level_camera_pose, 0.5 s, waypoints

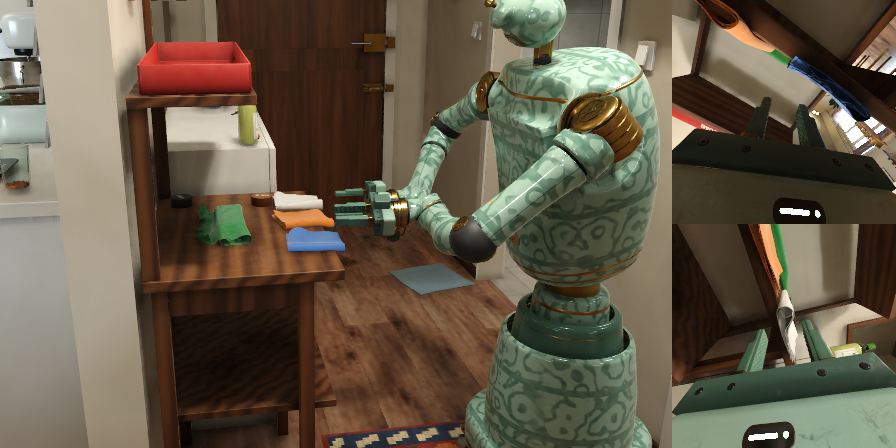R 11 540 1794, -98 0 -19, 0 -100 2, 49. L 11 491 1552, -100 1 -8, 8 33 -94, 36. Base. Camera 1324, 0 31 95, 100 0 0
R503635699402500481500400502049 L503623638400501492508533406036 B500500500

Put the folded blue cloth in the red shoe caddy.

R504635690 L510623635400500491507568427044
